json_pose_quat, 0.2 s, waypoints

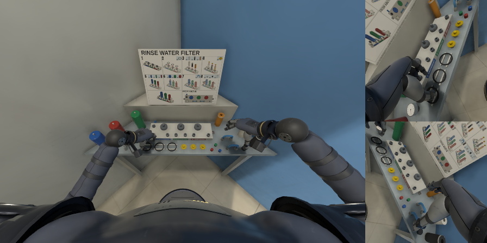R 385 -248 236, 0 0 -100, 84 55 0, 96, tips 15 -12 123, 21 106 124, 4 106 125, -13 107 122, -28 104 102. L 411 182 112, -1 0 -100, -76 65 1, 29, tips 15 -15 125, 15 -75 125, 6 -44 73, -10 -40 65, -21 -39 59. Base. Head 0 55. Camera 123 -1 737, 57 0 -82, 0 -100 0
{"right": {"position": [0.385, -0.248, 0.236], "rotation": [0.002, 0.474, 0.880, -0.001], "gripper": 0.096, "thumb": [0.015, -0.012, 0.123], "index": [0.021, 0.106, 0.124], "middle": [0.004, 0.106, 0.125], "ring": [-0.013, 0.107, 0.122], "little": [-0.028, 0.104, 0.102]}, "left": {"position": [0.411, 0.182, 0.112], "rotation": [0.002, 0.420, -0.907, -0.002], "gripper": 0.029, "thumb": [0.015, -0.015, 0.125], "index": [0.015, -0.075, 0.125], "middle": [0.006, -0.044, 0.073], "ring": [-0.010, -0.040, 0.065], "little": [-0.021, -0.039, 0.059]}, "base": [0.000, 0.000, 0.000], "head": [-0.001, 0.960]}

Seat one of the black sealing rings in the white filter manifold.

{"right": {"position": [0.381, -0.299, 0.250], "rotation": [0.002, 0.467, 0.884, -0.001]}, "left": {"position": [0.427, 0.159, 0.077], "rotation": [-0.002, 0.385, -0.923, 0.000], "gripper": 0.041, "thumb": [0.015, -0.007, 0.124], "index": [0.015, -0.086, 0.125], "middle": [0.006, -0.044, 0.074], "ring": [-0.010, -0.040, 0.066], "little": [-0.021, -0.040, 0.059]}}
